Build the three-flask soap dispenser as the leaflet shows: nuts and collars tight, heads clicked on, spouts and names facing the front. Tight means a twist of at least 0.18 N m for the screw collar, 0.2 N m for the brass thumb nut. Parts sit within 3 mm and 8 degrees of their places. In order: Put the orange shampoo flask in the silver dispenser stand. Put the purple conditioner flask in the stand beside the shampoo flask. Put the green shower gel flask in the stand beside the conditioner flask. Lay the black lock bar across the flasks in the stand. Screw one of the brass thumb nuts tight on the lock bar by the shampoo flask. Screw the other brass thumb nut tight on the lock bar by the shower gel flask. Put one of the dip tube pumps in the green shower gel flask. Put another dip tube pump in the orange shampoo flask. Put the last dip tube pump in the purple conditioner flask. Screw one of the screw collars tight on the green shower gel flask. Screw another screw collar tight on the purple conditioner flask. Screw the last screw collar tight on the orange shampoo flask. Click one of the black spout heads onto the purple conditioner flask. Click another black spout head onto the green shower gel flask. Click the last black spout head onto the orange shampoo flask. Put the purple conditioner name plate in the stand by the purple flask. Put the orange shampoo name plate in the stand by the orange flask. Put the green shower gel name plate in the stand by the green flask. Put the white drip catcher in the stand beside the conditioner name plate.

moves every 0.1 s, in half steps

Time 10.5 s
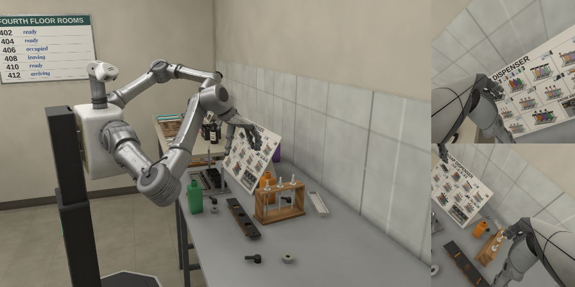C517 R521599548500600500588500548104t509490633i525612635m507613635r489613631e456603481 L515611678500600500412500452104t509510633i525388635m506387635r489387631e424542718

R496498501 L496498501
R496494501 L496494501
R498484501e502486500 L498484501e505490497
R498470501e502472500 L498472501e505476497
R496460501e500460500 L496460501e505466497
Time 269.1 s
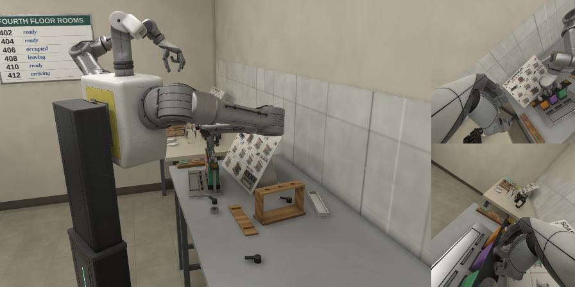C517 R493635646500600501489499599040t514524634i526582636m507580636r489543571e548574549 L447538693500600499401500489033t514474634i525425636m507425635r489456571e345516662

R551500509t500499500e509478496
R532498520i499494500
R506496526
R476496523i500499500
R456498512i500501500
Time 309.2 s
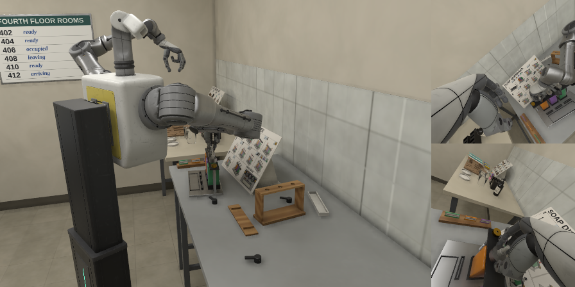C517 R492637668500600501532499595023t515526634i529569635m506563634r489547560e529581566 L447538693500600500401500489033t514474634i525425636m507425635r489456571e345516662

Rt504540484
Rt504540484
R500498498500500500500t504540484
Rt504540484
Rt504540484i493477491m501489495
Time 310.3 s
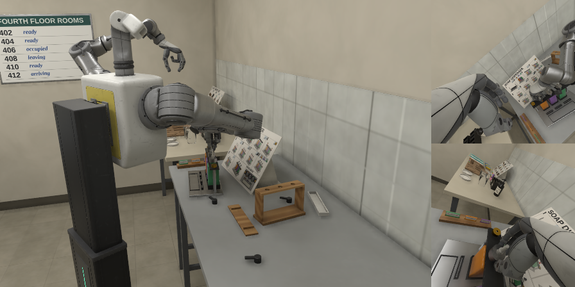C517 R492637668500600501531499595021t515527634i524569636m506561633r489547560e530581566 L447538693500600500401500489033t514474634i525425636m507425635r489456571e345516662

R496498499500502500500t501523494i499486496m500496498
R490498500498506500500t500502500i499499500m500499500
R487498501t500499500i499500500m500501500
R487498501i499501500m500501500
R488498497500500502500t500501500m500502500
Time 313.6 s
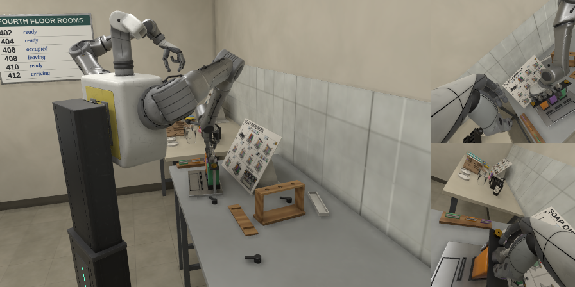C517 R490637668500600500534500594044t514520634i526581635m507581635r489544571e512527583 L447538693500600500401500489033t514474634i525425636m507425635r489456571e345516662

hold
hold
R501494496i500501500m500501500
R503476495500500498500t499496500i500504500m500504500
R508452494502500499500t499493500i500508500m500508500e520482486
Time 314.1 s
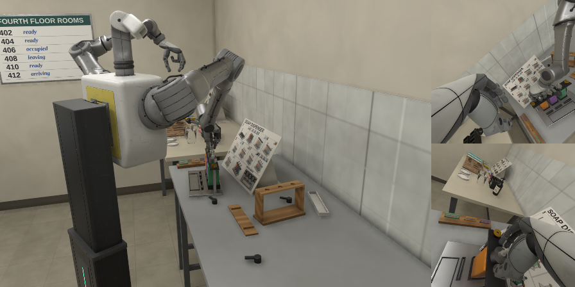C517 R491635668500600500534500594046t514520634i526582635m507582635r489544571e512525583 L447538693500600499401500489033t514474634i525425636m507425635r489456571e345516662

R513434489e537476474
R520428478500502500500e546472466
R533418465500508500500e545456458
R546412454500510500500e539438452
R557414444498512500500t500499500
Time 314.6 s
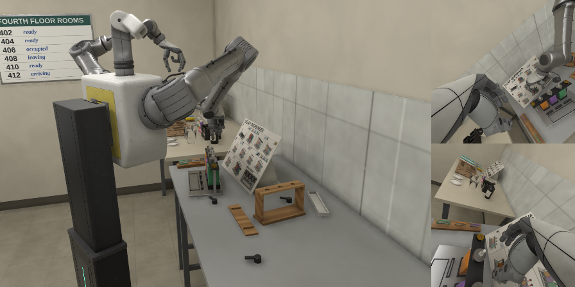C517 R498615662500600501538498592059t513514634i526588635m507589635r489544571e524514572 L447538693500600499401500489033t514474634i525425636m507425635r489456571e345515662

R563420437498514500500
R573440429498516500500
R581462421498518501500e542458432
R589482417498520501500e543472432
R591494415498520500500e545486433
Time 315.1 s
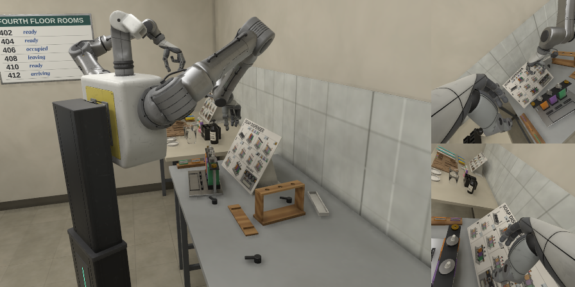C517 R518601644500600501552499586059t512513634i526588635m507589635r489544571e536501553 L447538693500600499401500489033t514474634i525425636m507425635r489456571e345515662

R589500415498520500500e545494433
R589502417498520500500e542496432
R587500416498520500500e538496429
R587500414498520500500e535498426
R587498416500518500500e543516416
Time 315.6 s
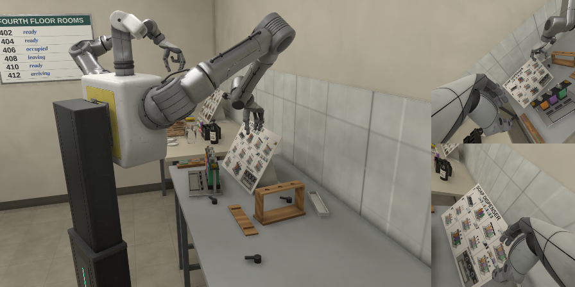C517 R542601622501600501566499575059t512513634i526588635m507589635r489544571e548499533 L447538693500600499401500489033t514474634i525425636m507425635r489456571e345515662

R589504417500518500500e544526414
R586520418498518500500e537530425
R580538425498518500500e540554432
R562566439500514500500
R549592452500512500500
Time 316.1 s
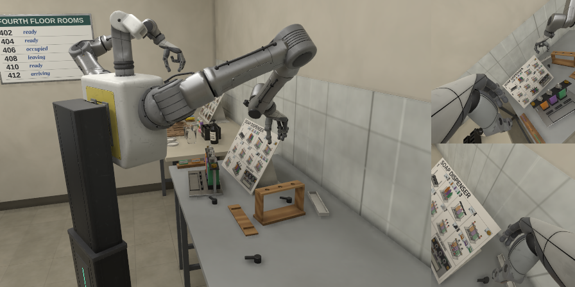C517 R563610603500600500577499564060t512513634i526588635m507589635r489544571e560511512 L447537693500600500401500489033t514474634i525425636m507425635r489456571e345516662

R535606465500508500500
R528612472500506500500e522584503
R525612473500506500500e517584506
R525612473500506500500e516592504
R525608473502506499500e512588501
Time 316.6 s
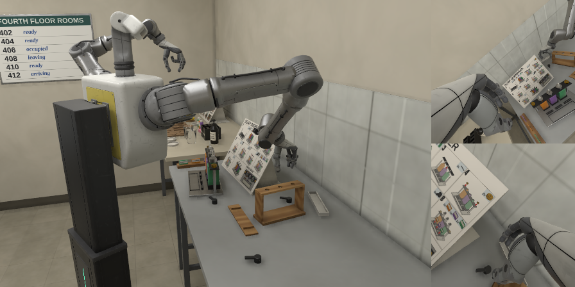C517 R571636596500600499581500559060t512513634i526588635m507589635r489544571e566534511 L447538693500600500401500489033t514474634i525425636m507425635r489456571e345516662

R523602475502506499500e508584502
R517586480e501572502 Le507506506
R514564485502504500500e500554502
R509542488
R504524493
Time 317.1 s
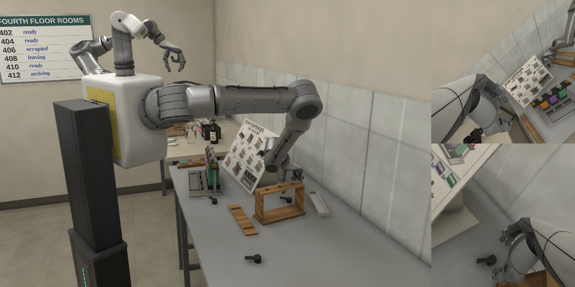C517 R577660591500600500583500555060t512513634i526588635m507589635r489544571e566550511 L447538693500600500401500489033t514474634i525425636m507425635r489456571e345516662

R501512496500500498500
hold
hold
hold
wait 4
R500514500500502500500t501503500i500496500m500497500
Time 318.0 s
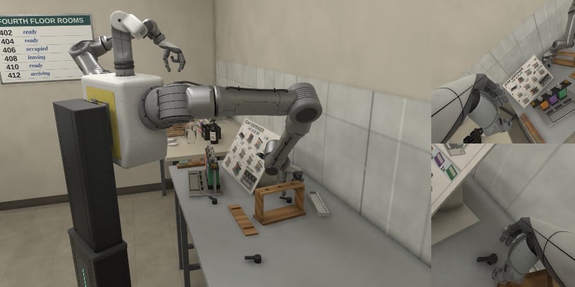C517 R577662591500600500583500555060t512513634i526588635m507589635r489544571e566552511 L447538693500600500401500489033t514474634i525425636m507425635r489456571e345516662

R500532500502504500500t501505500i500495500m500495500
R498538500i500495500
R498536500500502500500t501504500i500495500m500495500
R500528498t501504500i500495500m500495500e495524513
R499518496t501504500i500495500m500495500e496514507
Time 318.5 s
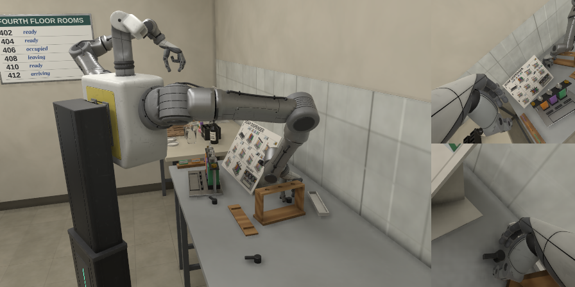C517 R577671592500600500585500553046t513519634i526581635m507582635r489544571e565559513 L447538693500600500401500489033t514474634i525425636m507425635r489456571e345516662

R499508498t501504500i500495500m500495500e498508508
R499502498t501504500i500496500m500495500
Rt501504500i500496500m500495500
Rt501504500i500496500m500495500
Rt501504500i500496500m500495500
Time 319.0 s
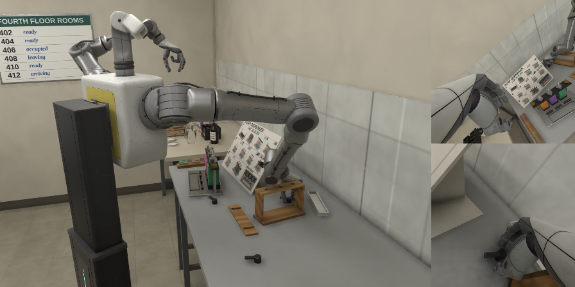C517 R577672592500600500585500553033t514525634i526574635m506574635r489544571e565560514 L447538693500600500401500489033t514474634i525425636m507425635r489456571e345516662

Rt501504500i500496500m500495500
Rt501504500i500496500m500495500
Rt501504500i500496500m500495500
Rt501504500i500496500m500495500
Rt501504500i500496500m500495500
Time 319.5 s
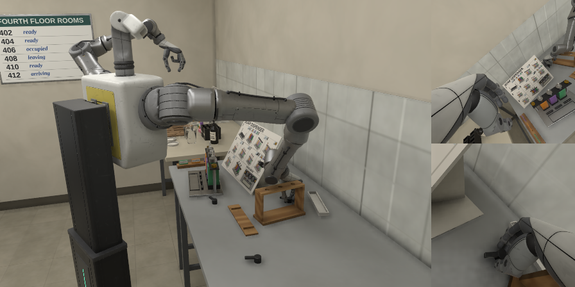C517 R577672592500600500585500553021t515530634i526568635m506567635r489544571e565560514 L447538693500600500401500489033t514474634i525425636m507425635r489456571e345516662

Rt500499500i500495500m501500500
Rt500499500i500495500
Ri499495500m500501499
Rt501509498i499499499m499496498
Rt502518495i498496498m499492497r500500497
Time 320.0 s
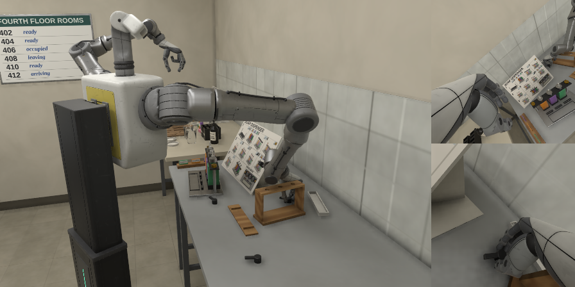C517 R577672592500600500585500553020t515529635i526563636m507566635r489544571e565560514 L447538693500600500401500489033t514474634i525425636m507425635r489456571e345516662

Rt502519495i499495498m500491498
Rt502519495i498491497m500491497r500500497
Rt501519494i498490496m500490496r500500497
Rt501519494r500500497
R499496498t501519494r500500497
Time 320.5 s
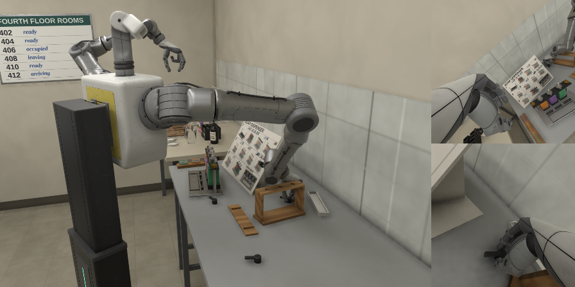C517 R577672592500600500585500553016t516533634i525564635m507565635r489544566e565560514 L447538693500600500401500489033t514474634i525425636m507425635r489456571e345516662

R496476499t501519494i499491497r500500497
R493450502t501519494r500501497
R486424507500496500500t501519494r500501497e504438499
R477406511500494500500t501520493m499489495e503424503
R471392518500494500500t502523492i498489496m499488494r500501498e501414502
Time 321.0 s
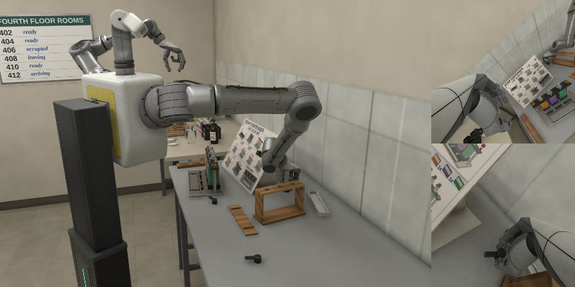C517 R574657593500600501583499555016t516533634i526564635m507565635r489545562e566548513 L447537693500600500401500489033t514474634i525425636m507425635r489456571e344515662

R469386519500494500500t502526491i497488496m499487494e497412503 Le509508506
R468380521500494502500t502527490i497487495m499486493r500501499e491408504
R466380520500494502500t502527490r499501499e486410505
R463382524500492500500t502527490e482408508
R456390528498492500500t502527490
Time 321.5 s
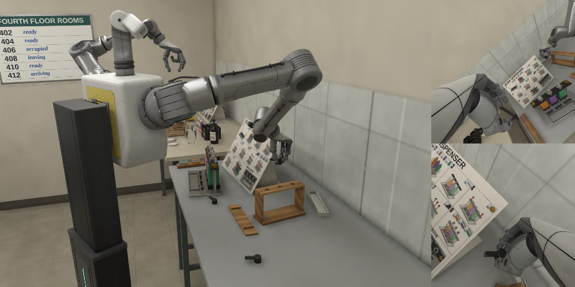C517 R565626600501600502580499560015t516533634i526564635m507564635r489546560e564524512 L447538693500600499401500489033t514474634i525425636m507425635r489456571e345516662

R437410540498488500500t502527490
R419434554500484500500t502527490
R407464561500482500500t501523492i498489496m499488495e476474570
R401486566500480500500t500518494i498492497m499490496e473488586
R399496568500480500500t501520494i498491497e473500586
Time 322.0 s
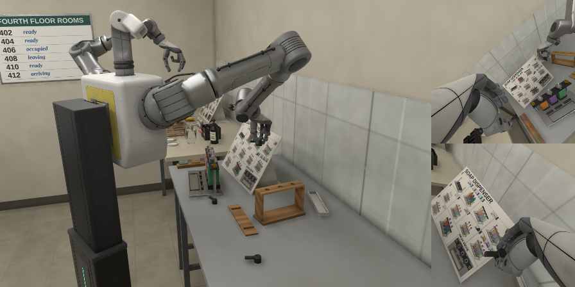C517 R547612612501600501572499569015t516533634i526564635m506564635r488546560e557514526 L447537693500600500401500489033t514474634i525425636m507425635r489456571e345516662

R397496567502480500500t501523492i498490496m500488494e469506585
R397496565502480500500t500520494i499491497m500489495e465506584
R397498565502480500500t501523492i498489496m500488494e460508585
R397502565502480499500t500519494i498492497m500490495e457512584
R400506564502480499500t500522493i498490497m499489495e453518581
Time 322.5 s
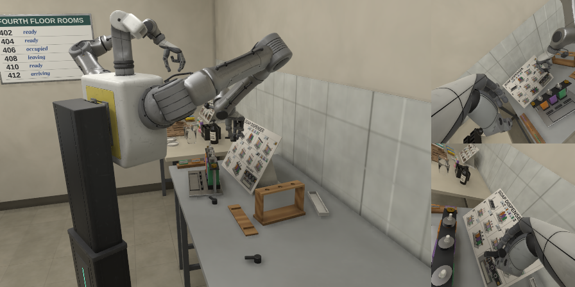C517 R519612631501600502558498582015t516533634i526564635m507564635r488546560e547515549 L447537693500600500401500489033t514474634i525425636m507425635r489456571e345516662

R405520561502480500500t501524491i498489496m499488494e455530575
R412532557502482500500t501527490i498487495m499486493e456540571
R429534546504486501500t501527490e460542560
R446530534504490501500t501526490
R467522519502494500500t501527490i497488496
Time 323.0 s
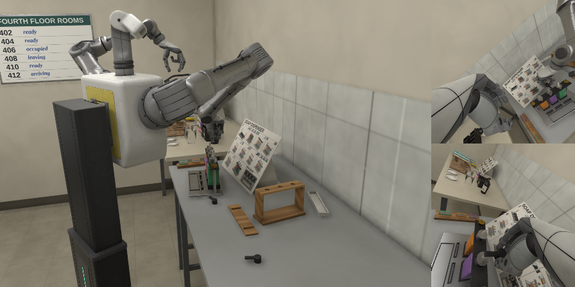C517 R495619647501600503544497590015t516533634i526564635m506564635r488546560e535523566 L447538693500600500401500489033t514474634i525425636m507425635r489456571e345516662

R479512509502496500500t500523492i498490497m500488495
Rt500520493i498491497m500489495
Rt499518494i498492497m500490496
Rt499518494
Rt499519494
